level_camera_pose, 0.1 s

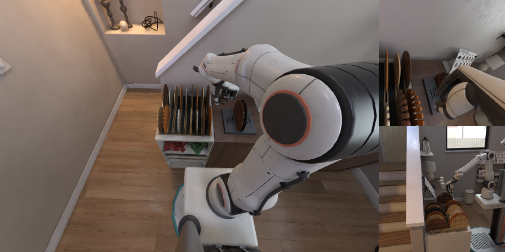R 181 554 531, 1 99 -11, 78 6 62, 14, tips 21 49 177, 33 83 178, 9 84 177, -14 57 93, -30 55 84. Base. Camera 811, 0 84 54, 100 0 0
R545639383501599489578506562014t500500500i500500500m500500500r500500500l500500500 B500500500

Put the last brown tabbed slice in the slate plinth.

R542639382503600492587502549014t500499500
